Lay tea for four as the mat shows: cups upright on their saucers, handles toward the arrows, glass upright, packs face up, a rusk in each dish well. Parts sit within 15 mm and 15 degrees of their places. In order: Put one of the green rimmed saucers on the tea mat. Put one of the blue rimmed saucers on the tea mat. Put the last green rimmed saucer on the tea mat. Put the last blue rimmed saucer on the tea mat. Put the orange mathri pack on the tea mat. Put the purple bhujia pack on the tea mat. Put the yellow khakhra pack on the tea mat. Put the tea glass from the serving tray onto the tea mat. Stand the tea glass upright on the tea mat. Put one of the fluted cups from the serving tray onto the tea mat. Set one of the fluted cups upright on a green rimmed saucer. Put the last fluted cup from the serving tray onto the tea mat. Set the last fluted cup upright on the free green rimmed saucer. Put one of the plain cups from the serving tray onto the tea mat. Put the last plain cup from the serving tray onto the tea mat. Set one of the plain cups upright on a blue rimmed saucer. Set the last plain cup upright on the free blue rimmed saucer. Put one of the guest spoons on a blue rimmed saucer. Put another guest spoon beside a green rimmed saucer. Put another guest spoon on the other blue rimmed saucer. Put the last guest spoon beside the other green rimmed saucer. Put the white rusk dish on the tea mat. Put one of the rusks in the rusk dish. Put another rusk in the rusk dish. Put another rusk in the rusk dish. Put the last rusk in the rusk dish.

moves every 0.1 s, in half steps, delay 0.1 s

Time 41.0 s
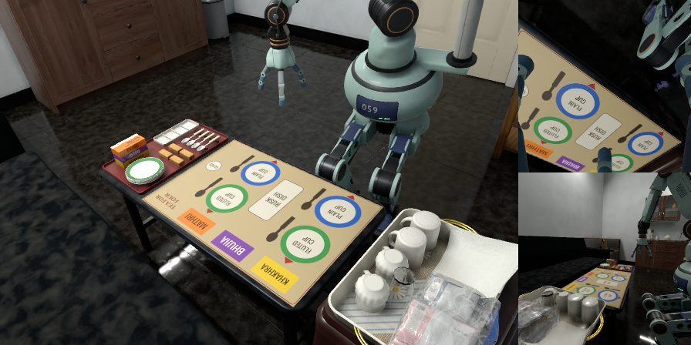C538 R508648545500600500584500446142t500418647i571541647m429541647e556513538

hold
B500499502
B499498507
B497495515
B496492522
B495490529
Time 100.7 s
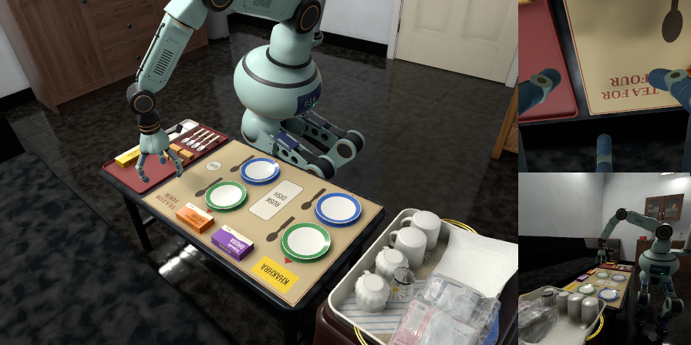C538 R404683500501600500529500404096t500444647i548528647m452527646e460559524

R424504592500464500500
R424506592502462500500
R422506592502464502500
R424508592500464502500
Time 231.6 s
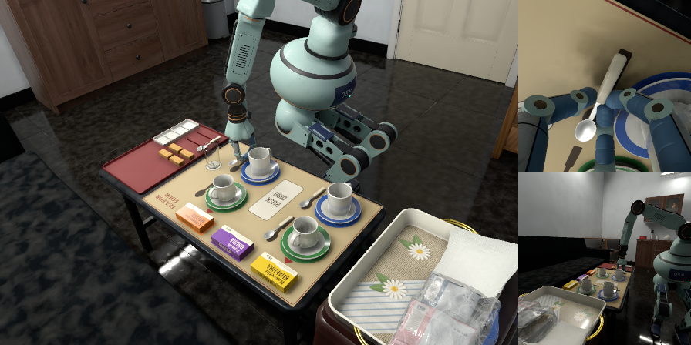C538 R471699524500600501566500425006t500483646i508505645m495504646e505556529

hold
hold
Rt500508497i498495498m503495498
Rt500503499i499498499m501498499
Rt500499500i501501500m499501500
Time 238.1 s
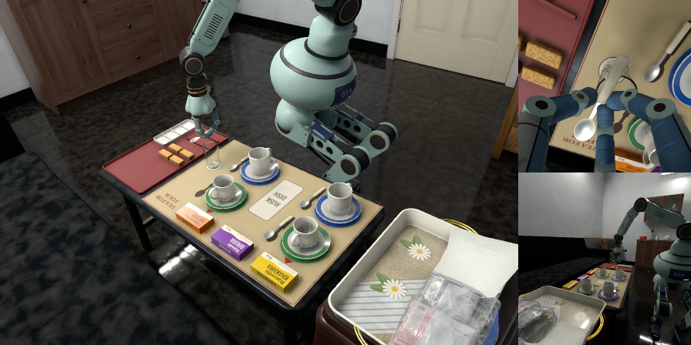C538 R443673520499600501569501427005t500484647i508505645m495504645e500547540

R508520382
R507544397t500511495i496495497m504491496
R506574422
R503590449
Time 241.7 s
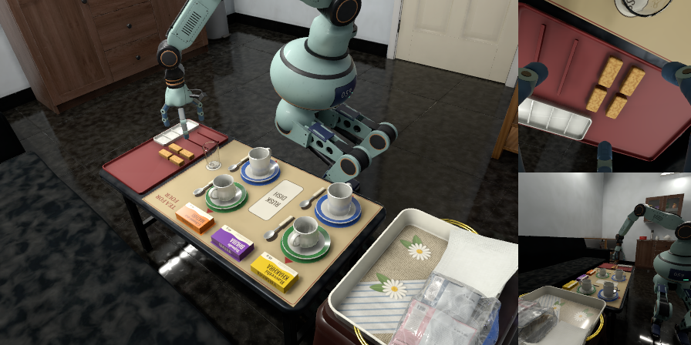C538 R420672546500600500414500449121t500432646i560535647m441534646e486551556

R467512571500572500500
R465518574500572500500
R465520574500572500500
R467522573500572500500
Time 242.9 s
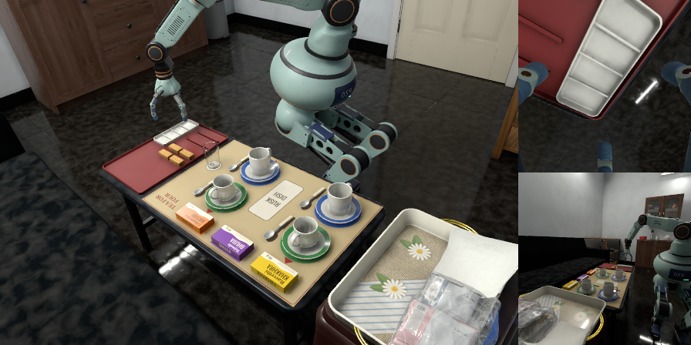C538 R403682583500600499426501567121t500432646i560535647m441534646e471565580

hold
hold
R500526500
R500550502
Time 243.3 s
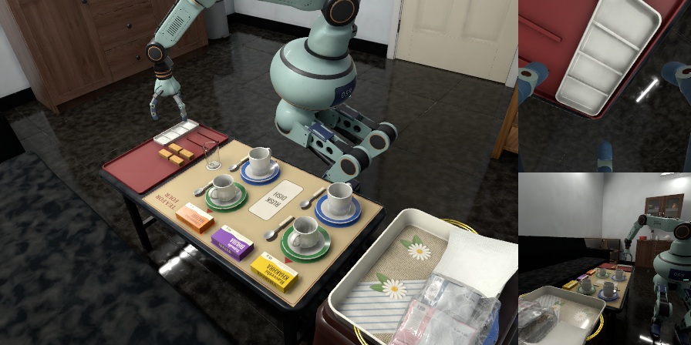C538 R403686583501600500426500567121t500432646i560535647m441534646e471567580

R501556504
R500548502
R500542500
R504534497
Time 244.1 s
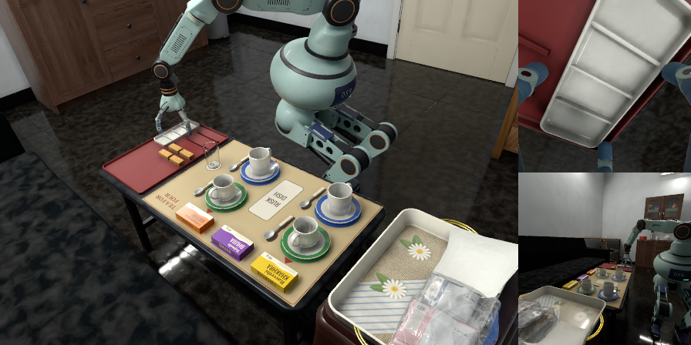C538 R405698582500600500426500567122t500432646i560535647m440536646e469576578

R505510495
Rm501496501
Rm502494501
Rm502493502
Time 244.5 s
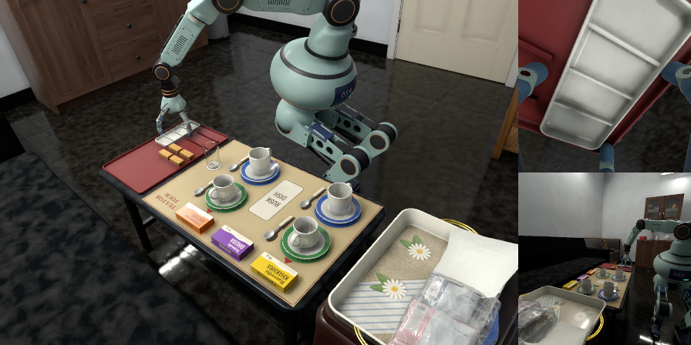C538 R405699581500600502426499567123t500431646i560534647m439538645e469576578

hold
R506508497m502492502
R509508494m503491502
Rm502495501
Rm501500500
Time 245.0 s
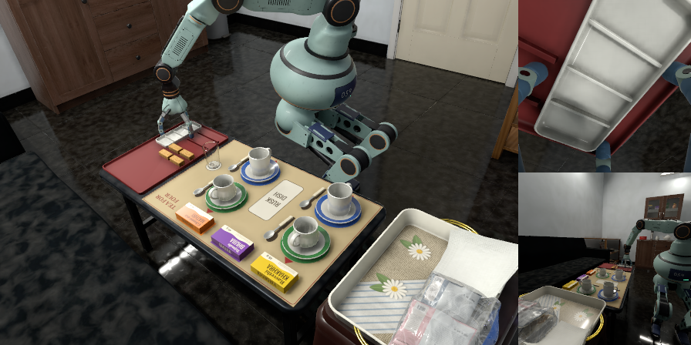C538 R407700580500600501426500567120t500431646i560534647m441531647e469576577

Rm500502499
Rm500503499
Rt500506500i495497500m504500499
Rt500512500i490494500m511495500
Rt500511500i490494500m511494500
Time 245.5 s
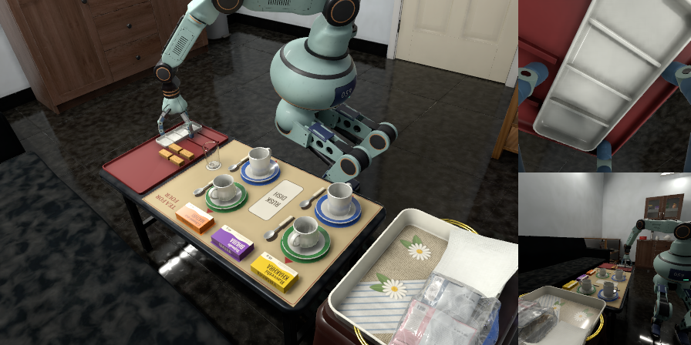C538 R406700580500600500426500567110t500437646i556532647m446531646e469576577

R502500500t500508500i489494500m511494500
Rt500494500i489493500m499500500
Ri490493500m498500500
Ri490493500
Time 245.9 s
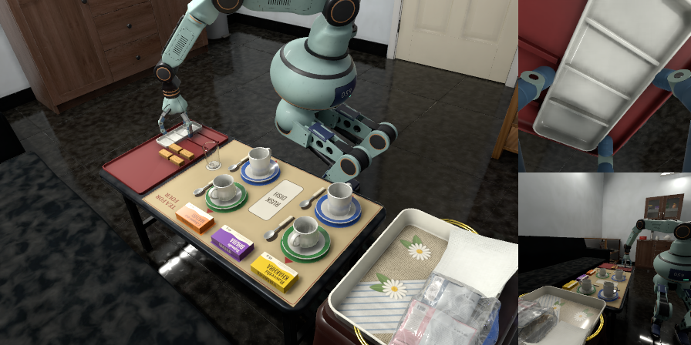C538 R407700580500600500426500567102t500435646i545527646m450529646e469576577

Rt500504500i499498500m501499500
R500500500t500510500i497497500m507496500
Rt500513500i493495499m512493500
Rt500513501i488492499m513492500
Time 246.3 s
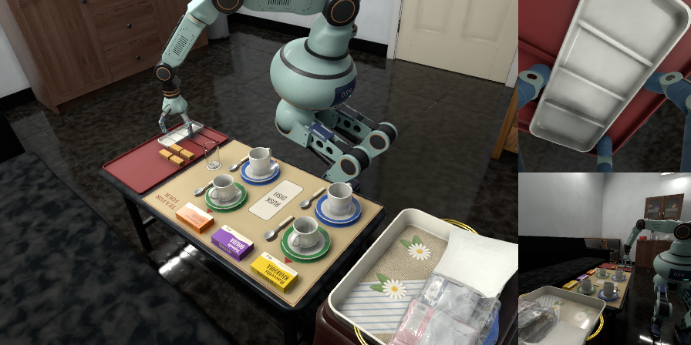C538 R407700580500600500426500567097t500437646i543526647m452528646e469576577

Rm510493500
Rt500512501i490490499m506494500
hold
Ri493489498
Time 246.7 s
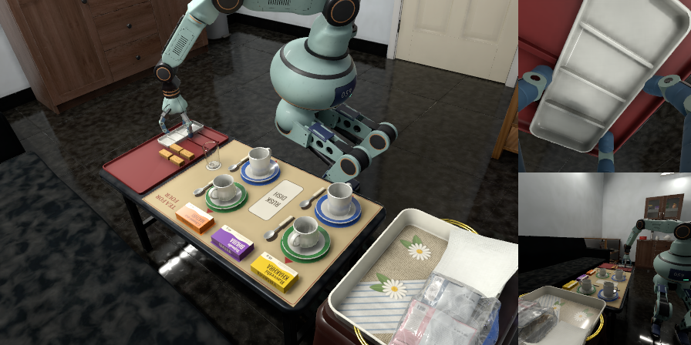C538 R407700580500600500426500567091t500437646i540527647m458527647e469576577

R500496500
R502476500
R505454493
R525444471i494488499m504494499
R549442446
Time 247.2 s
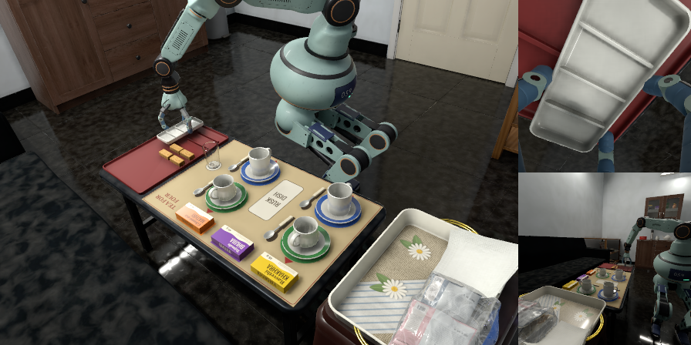C538 R410690576500600500426500567091t500437646i540526646m458526647e471568575

R566444427
R572448419m502495500
R574454417
R574454417
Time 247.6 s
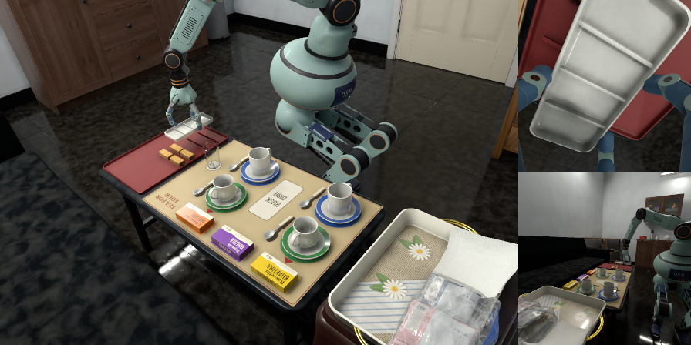C538 R424680561500600501426499567091t500437647i541526646m458527647e482552562

R575456415
R574460415
R577464412
R577470412498498498500i494487499m501495500
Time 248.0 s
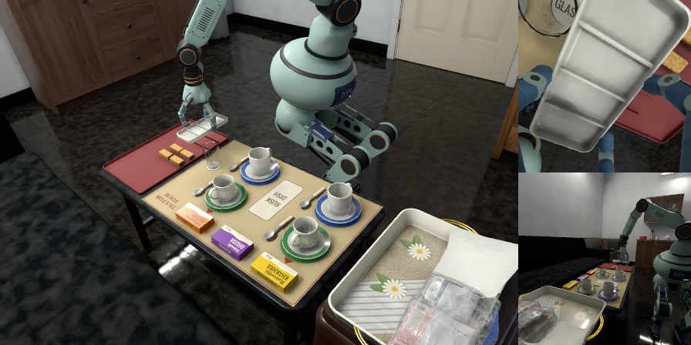C538 R443670539500600501426499567091t500437647i541526647m458527647e496541550

R577478412
R579484412
R579492410
R579498410
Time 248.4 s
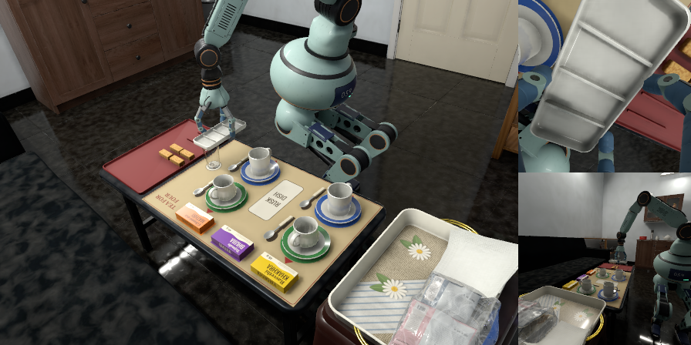C538 R458668522500600500425499566091t500437647i541525647m458527647e510537540

R581504409
R579510410t501513500i494488498m500494499
R579516410
R577520412
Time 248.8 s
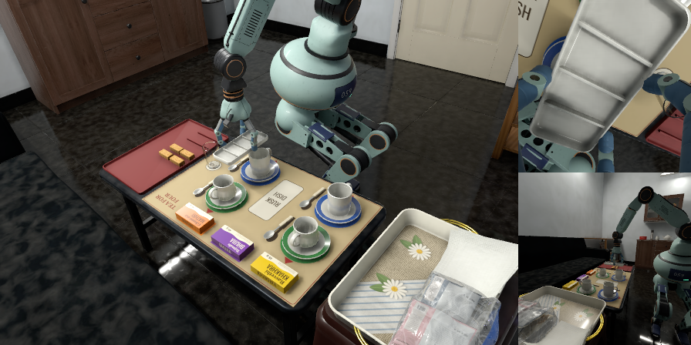C538 R476670502500600501425499566091t500437646i541525647m457526646e523539530

R577528412
R574538417
R564562429
R548582444
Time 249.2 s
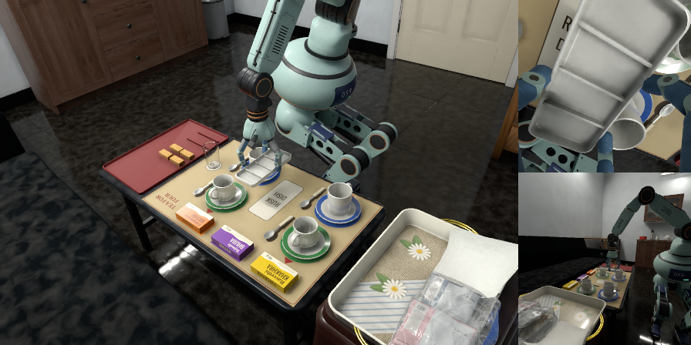C538 R493682483500600501425499566091t500436646i540525647m457526646e531547519

R528588466
R512580486
R503560495
R500538498
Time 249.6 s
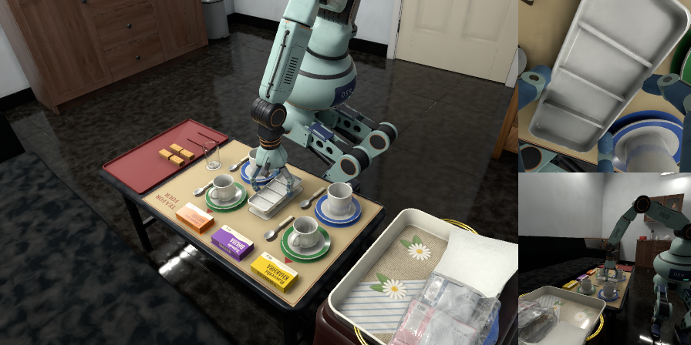C538 R496697479500600501425499566091t500436646i540525647m457526646e531561512

R498518500
hold
hold
hold
R500500500t501507500i497495499m500497500
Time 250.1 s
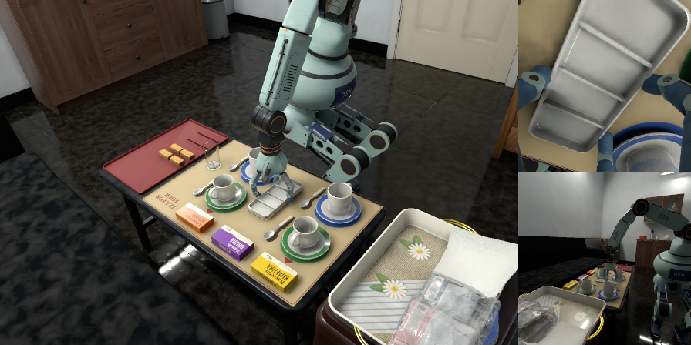C538 R496699479500600500425500566092t500436646i540526646m457526646e530563512

Rt500501500i500500501m500500501
Rt500498500i502501500m498501500
Rt500496500i504501500m496502500
Rt500492500i515507500m487506500
Rt500492500i519508499m487507500
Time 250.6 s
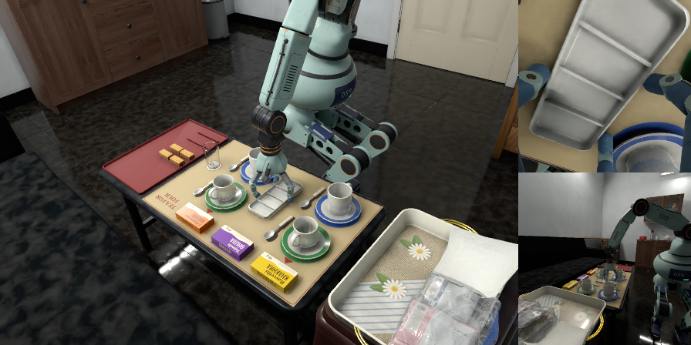C538 R496699479500600500425500566103t500431646i546528647m452528647e530563512

Rt500500501i513506499m491505499
Rt500505501i504501500m496502500
Rt500506500i500499500
Ri499499500
hold
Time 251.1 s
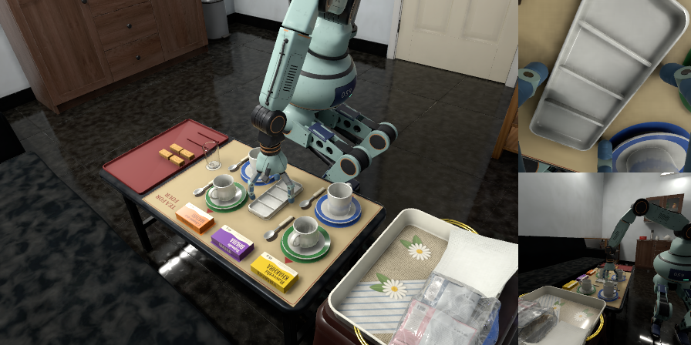C538 R496699479500600500425500566116t500434646i557533647m443534647e530563512

Rt500501500
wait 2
R500486500
R500470500
R500468502
R500472502
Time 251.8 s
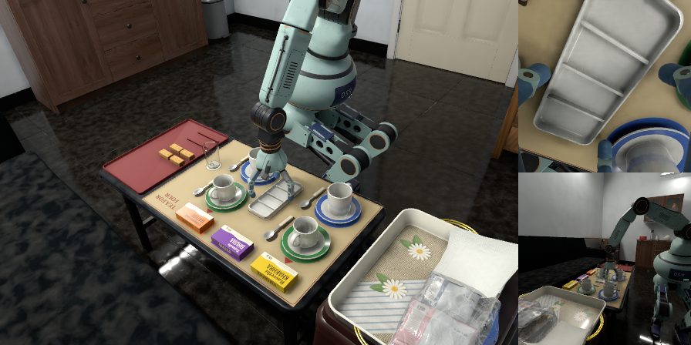C538 R496694479500600500425500566116t500434646i557533647m443534647e531559513

R498484500
hold
hold
hold
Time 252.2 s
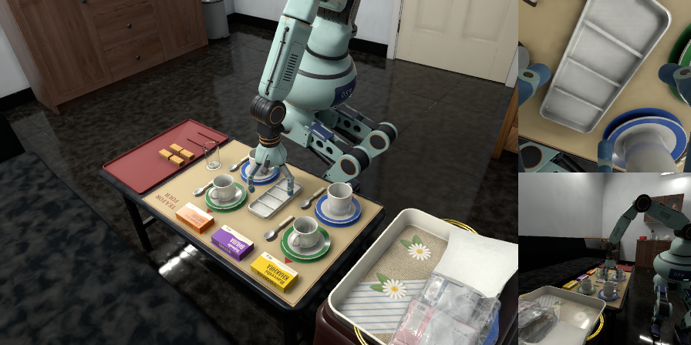C538 R496692479500600500425500566116t500434646i557533647m443534647e531557514

R500476500t500512500i489494500m510494500
R498448502500496500500
R484422513500488500500i490494500m509494500
R464414527500480500500t500504500i490494500m510494500
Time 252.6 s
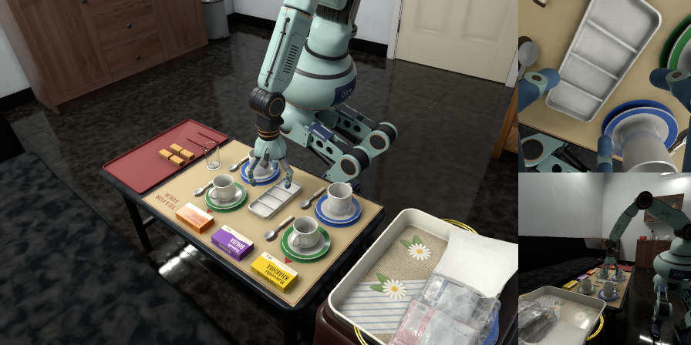C538 R494682481500600500422500563094t500445646i547527646m452528647e532549518

R438430546502466500500t500503500i489494500m510494500
R416456563502452500500t500505500i490494500m510494500
R404478571502446500500t500507500i490494500m510494500
R400492576502444500500t500511500i490494500m511494500
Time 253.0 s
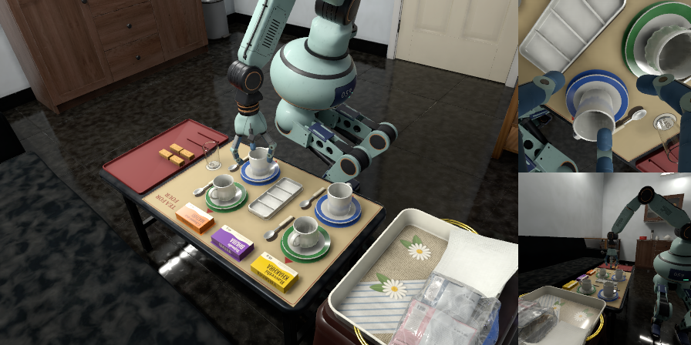C538 R475670495501600500405501530069t500452646i534520647m465520647e524542526

R400500576500442502500t500512500i496497500m506497500
R400504576500442502500t500512500i496497500m505497500
R400508574502442502500t500501500m503498499
R400512574502442502500t500503499i491495498m509495498
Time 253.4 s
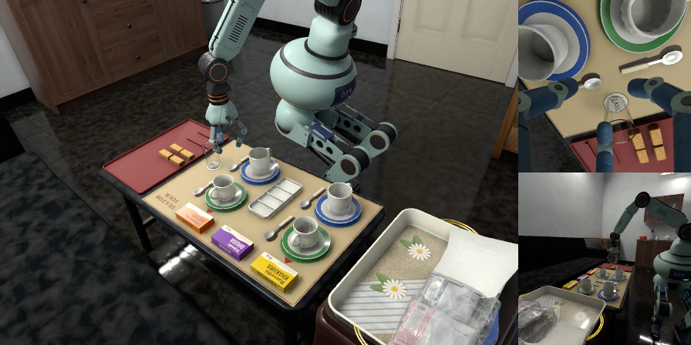C538 R456671510501600500400501492053t500463647i529516647m471517647e509544535

R400518574500442502500t500501500i499500500m502499500
R404520573500442502500t500506499i496498499m504498499
R404524573502442502500t500503501i503502501m498501501
R404528571502444502500t500501500i499500500m500499500
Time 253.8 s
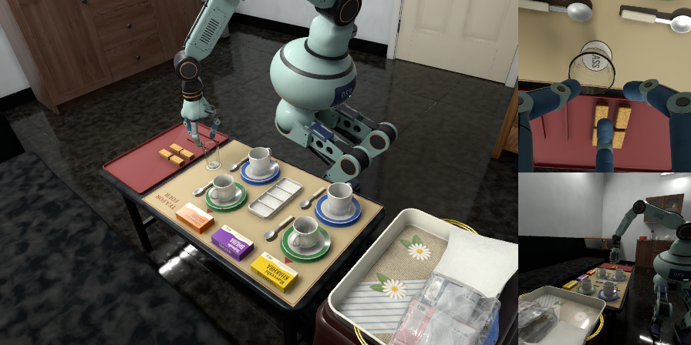C538 R431676528501600500417501445046t500467646i526515646m474515646e493552544

R416538563500452502500t500503500i496498499m504498499
R432548551500460502500t500502500i501501500m498501500
R459550532500474502500
R482544512500488502500i504502501
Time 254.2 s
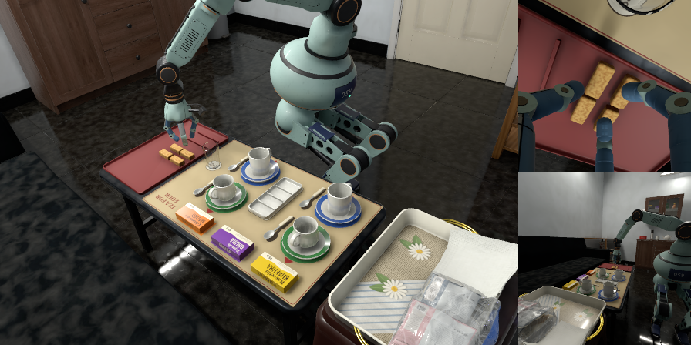C538 R419686538501600500433500426046t500468646i526515646m473515646e482564551

R496524501
hold
hold
R500500500
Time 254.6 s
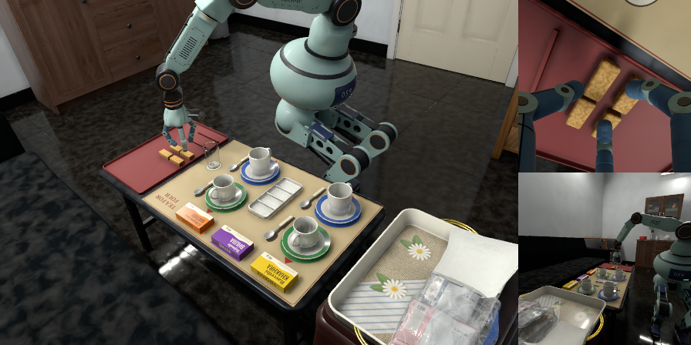C538 R418688538500600500434500425047t500468646i528516647m473516646e481566551

R500504500
R498524502500502500500
R496544503500504500500
R496548501
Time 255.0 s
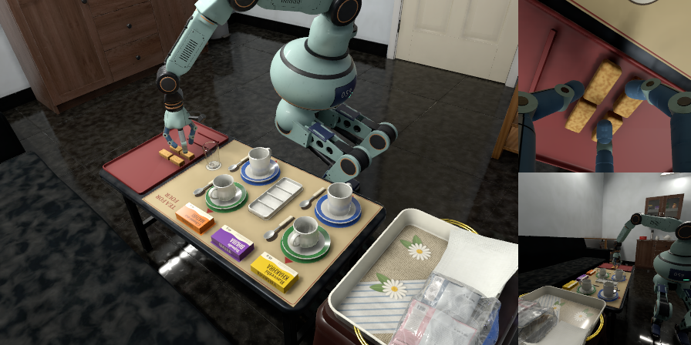C538 R418694538500600500432500426047t500468646i528516647m473516646e480570551

R498538500
R500522500
hold
hold
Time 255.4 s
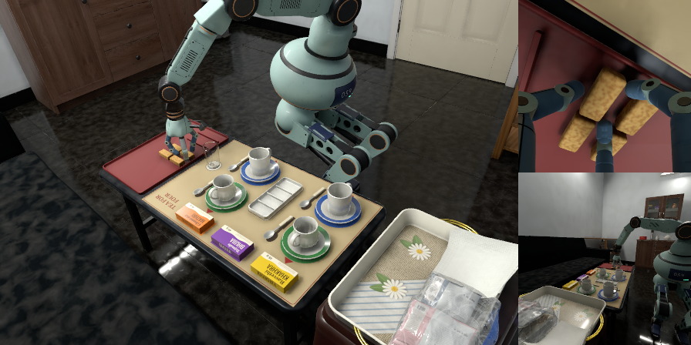C538 R418699538500600500432500426047t500468646i528516647m473516646e479575551

hold
Rt500512500i490494500m510495500
hold
Rt500512500i489494500m510494500
Rt500499499i501500499m511493499
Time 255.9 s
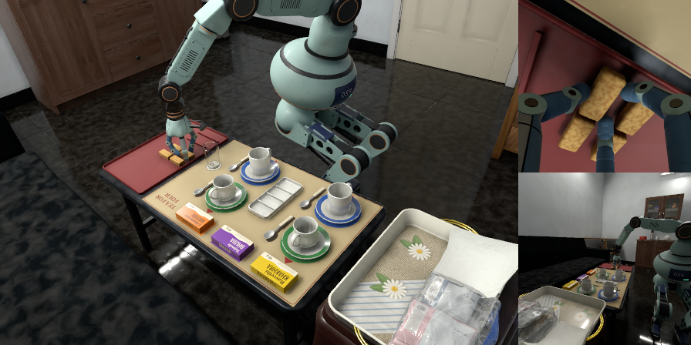C538 R418699538500600500432500426034t500475648i521513648m479514647e479574551

Rt500505498i496496498m503496498
Rt500509496i493493496m505495496
Rt500510497i492495497m504496496
Rm505495497
